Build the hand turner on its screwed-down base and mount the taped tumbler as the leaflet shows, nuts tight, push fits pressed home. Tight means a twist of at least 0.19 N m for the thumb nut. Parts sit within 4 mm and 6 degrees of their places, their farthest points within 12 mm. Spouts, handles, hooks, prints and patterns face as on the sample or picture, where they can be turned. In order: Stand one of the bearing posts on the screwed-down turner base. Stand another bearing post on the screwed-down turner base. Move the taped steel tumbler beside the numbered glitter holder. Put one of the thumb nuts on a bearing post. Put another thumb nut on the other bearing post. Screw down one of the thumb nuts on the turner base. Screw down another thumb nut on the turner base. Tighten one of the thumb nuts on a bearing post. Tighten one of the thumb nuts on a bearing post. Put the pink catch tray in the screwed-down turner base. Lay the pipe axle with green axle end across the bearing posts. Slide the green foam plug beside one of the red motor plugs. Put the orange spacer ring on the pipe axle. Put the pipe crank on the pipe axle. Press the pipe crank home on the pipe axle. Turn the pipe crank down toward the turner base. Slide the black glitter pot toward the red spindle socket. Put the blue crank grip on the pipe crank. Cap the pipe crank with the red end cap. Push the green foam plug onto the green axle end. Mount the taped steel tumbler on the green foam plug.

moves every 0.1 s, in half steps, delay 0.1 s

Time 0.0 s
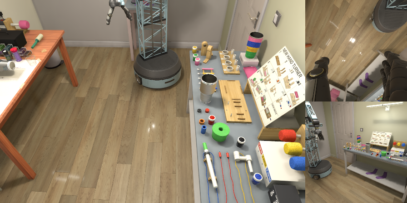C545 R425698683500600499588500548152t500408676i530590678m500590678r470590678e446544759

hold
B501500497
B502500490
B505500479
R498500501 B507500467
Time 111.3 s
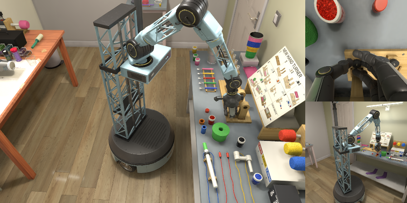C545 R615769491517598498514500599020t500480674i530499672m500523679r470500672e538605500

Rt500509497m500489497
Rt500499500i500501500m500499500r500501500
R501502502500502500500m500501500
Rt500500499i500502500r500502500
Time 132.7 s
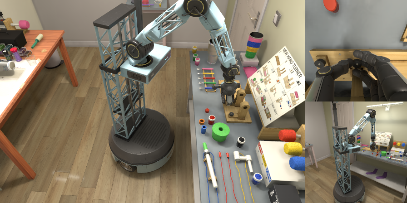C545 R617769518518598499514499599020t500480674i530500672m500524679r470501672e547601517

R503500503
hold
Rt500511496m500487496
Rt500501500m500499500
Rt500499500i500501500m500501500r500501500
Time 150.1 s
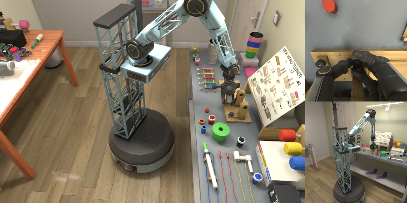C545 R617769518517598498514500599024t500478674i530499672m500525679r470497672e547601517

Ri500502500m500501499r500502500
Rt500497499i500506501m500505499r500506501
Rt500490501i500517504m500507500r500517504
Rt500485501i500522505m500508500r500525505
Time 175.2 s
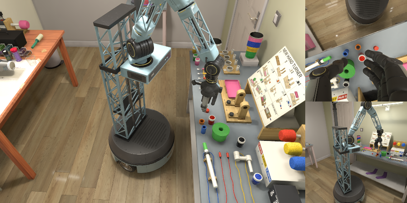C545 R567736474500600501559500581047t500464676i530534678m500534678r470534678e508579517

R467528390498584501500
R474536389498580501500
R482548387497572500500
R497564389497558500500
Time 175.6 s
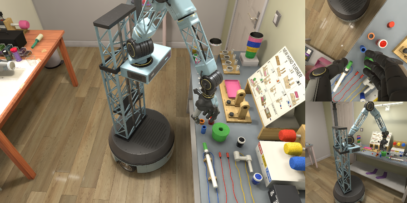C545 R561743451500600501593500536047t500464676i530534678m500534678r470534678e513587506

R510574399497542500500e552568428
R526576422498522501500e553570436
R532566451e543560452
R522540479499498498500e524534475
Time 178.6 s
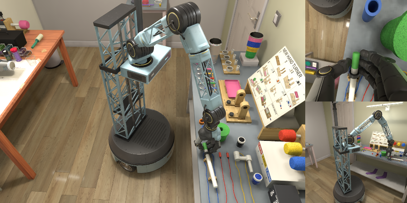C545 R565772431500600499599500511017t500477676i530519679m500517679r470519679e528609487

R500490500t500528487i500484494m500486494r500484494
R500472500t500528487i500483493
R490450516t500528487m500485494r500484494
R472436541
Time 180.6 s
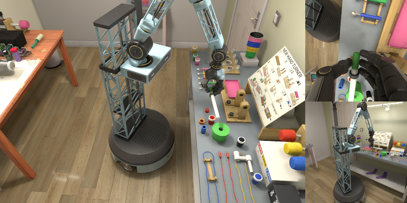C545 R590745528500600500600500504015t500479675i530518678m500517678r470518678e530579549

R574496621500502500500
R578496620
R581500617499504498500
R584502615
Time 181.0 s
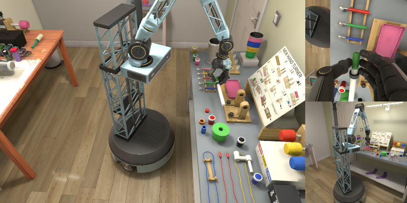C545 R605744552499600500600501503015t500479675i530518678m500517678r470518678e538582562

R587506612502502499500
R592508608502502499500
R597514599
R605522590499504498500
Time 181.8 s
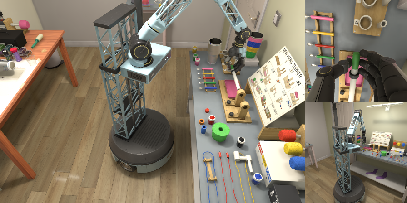C545 R639749585499600500600501499015t500479675i530518678m500517678r470518678e558599576

R502500483
hold
R499498496499502498500
hold
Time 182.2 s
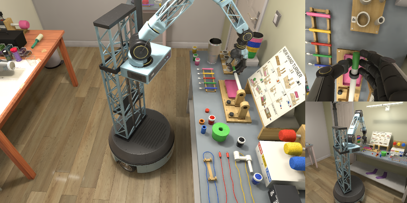C545 R640750582500600501600500499015t500479675i530518678m500517678r470518678e558599575

hold
R496500493
R495498488
R494498484498500501500
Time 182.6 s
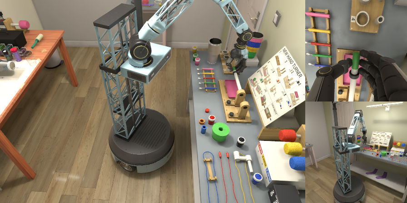C545 R640750581500600500600500498015t500479675i530518678m500517678r470518678e558598574

R496498483
R498500478
R497500474
R496498464
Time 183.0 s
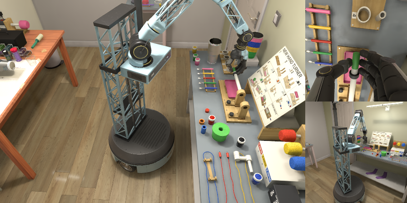C545 R639749577500600500600500498015t500479675i530518678m500517678r470518678e558598573

R496498454
R495498444
R494500440
R495498434
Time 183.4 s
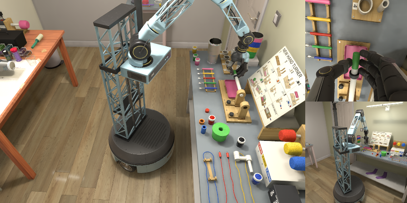C545 R638749568500600500600500498015t500479675i530518678m500517678r470518678e558597567

R496498436
R496498441
R496500451
R497500461
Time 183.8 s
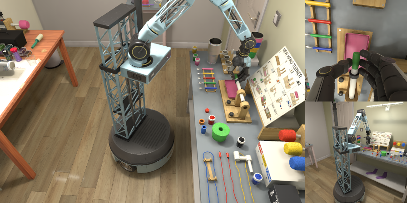C545 R637749556500600500600500498015t500479675i530518678m500517678r470518678e557597561

R496500467
R496498467
R497498458i500482493m500484493
R496498449
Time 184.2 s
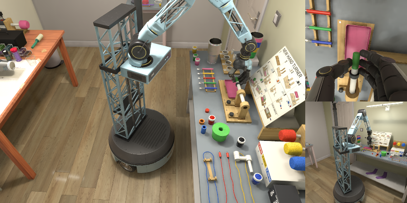C545 R637749549500600500600500499015t500479675i530518678m500517678r470518678e557597557

R494500443
R495500447
R497500456
R497498468
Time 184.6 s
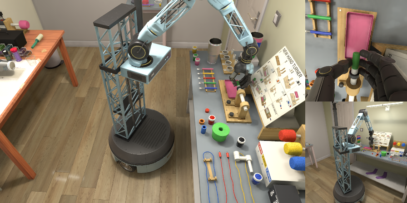C545 R636750538500600500600500499015t500479675i530518678m500517678r470518678e557597552

R498498478
R499498486
R498500491
R499500496
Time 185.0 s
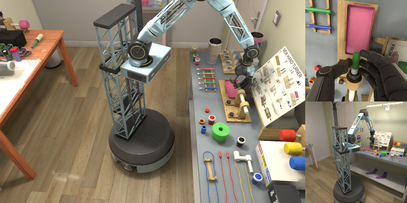C545 R635749534500600500600500498015t500479675i530518678m500517678r470518678e556598550

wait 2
Rt500514495i500491497m500492497r500492497
Rt500501500i500499500m500499500r500499500
Rt500499500i500501500m500501500r500501500
hold
Rt500500499i500501499m500501499r500501499
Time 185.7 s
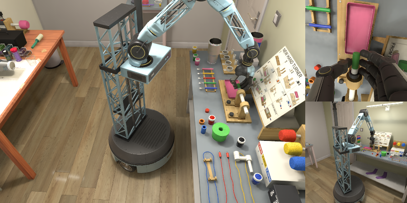C545 R635749534500600499600500498019t500477676i530520679m500519678r470520679e556598550

Rt500499500
Rt500496500i500505500m500505500r500505500
Rt500490500i500511500m500511500r500511500
Rt500487500i500512500m500512500r500514500
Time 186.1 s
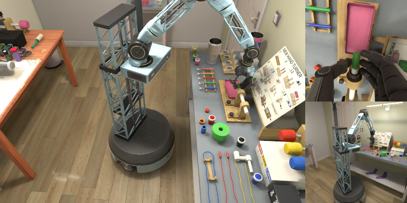C545 R635749534500600499600500498027t500473676i530524678m500523678r470524678e556598550

Ri500510500m500511500
R500492503t500499500i500499500m500501500r500499500
R499468506t500499500i500500499m500501500r500499500
R494444499502498499500t500497500i500503500m500503500r500502500
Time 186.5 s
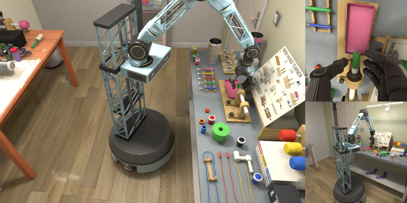C545 R635747534500600499600500498042t500466676i530530678m500531678r470531678e555596551

R479424471502494499500t500493500i500508500m500508500r500508500
R460428432500492500500t500490500i500511500m500511500r500511500
R442450398501492502500t500488500i500512500m500512500r500512500
R429478379501492502500t500487500i500512500m500512500r500512500e456478453
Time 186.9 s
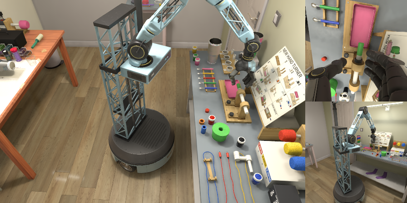C545 R628734523500600500600500503061t500457676i530541678m500541678r470541678e544589546

R426498369501492502500t500487500i500512500m500512500r500512500
R427508371500494500500t500487500i500512500m500512500r500512500
R429514372500494500500t500487500i500512500m500512500r500512500
R429522372500494500500t500487500i500512500m500512500r500512500
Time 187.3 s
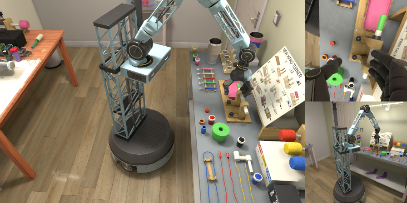C545 R614735497501600500600499508089t500443676i530555678m500555678r470555678e538587535

R427528374498494501500t500488500i500512500m500512500r500512500
R428534375498494501500t500489500i500511500m500511500r500511500
R431542378500494500500
R435550383500494500500
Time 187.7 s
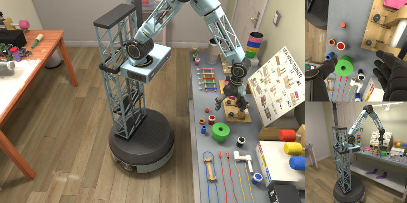C545 R599741472500600500599500513115t500430676i530568679m500568678r470568679e534590521

R440562396500492500500
R455562420498490501500
R474542456
hold
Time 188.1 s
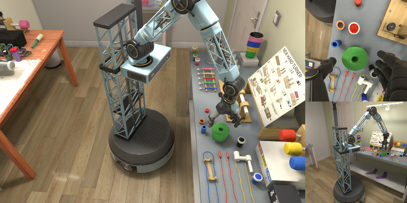C545 R590753456499600501598500518117t500429676i530569678m500569678r470569679e534597507

R501498502499500498500
hold
R500500500
hold
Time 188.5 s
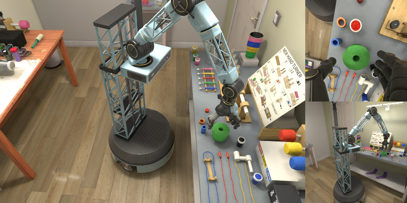C545 R590753456500600500598500518118t500428676i530569678m500569678r470569679e534597507

hold
R503522497
R505544496
R503554497
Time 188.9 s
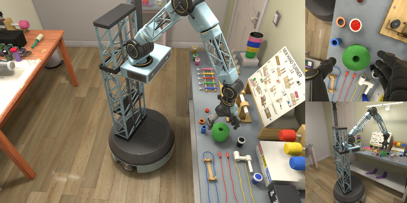C545 R590757455500600500598500518118t500428676i530569678m500569678r470569679e536599506

R502544499
R498528501
R501518502
R500508500
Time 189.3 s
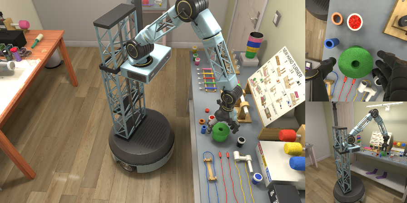C545 R590764455500600500598500518118t500428676i530569678m500569678r470569679e539603503

R500502500
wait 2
Rt500504500i500498500m500497500r500498500
R500500500500502500500t500508500i500494500m500493500r500494500
Rt500511500i500491500m500490500r500491500
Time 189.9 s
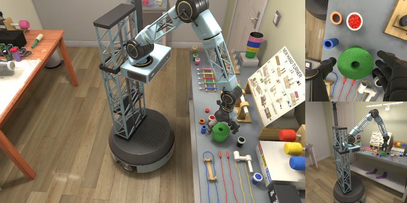C545 R591764455500600500598500518112t500431676i530567678m500567678r470568678e539603503

Rt500510500i500489500m500489500r500489500
Ri500489500m500489500r500489500
Rt500505500i500496500m500495500r500496500
Rt500501500i500496500m500500499r500496500
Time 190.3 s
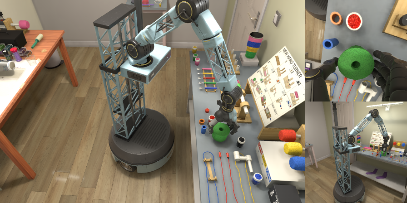C545 R591764455500600500599500517094t500439676i530556678m500556678r470556678e539603503

Rt500496500i500500499m500499500r500500499
Rt500499500i500498500m500497500r500499500
R500494500t500506500i500494500m500492500r500494500
R498486501t500508500m500492500
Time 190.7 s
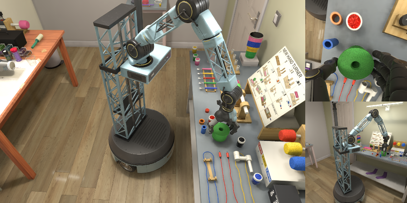C545 R591764455500600500599500517094t500438676i530554678m500555678r470554678e539603503

R488482489500498500500t500509500i500494500r500494500
R472486469t500508500i500495500m500491500r500495500
R457492448t500508500m500490500
R448498437i500497500m500489500r500497500
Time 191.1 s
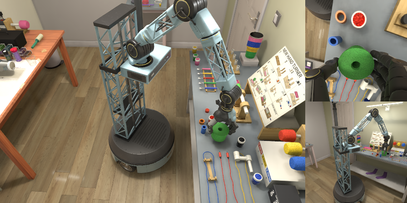C545 R586761450500600500598500518090t500441676i530547678m500554678r470548678e535601501

R446500438m500491500
R448502440t500506500i500499500m500492500
R458506452t500504500m500493500r500500499
R473512470t500503500i500501500m500494500r500501500
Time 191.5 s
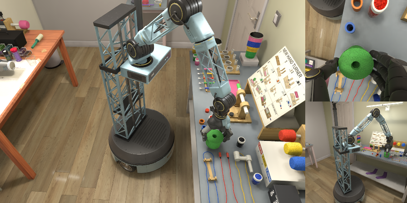C545 R576761438500600500598500518088t500442676i530546678m500553678r470547678e529603494

R489514486t500502500
R496512495t500501500i500502500m500495500
R499508498r500501500
Rt500501500
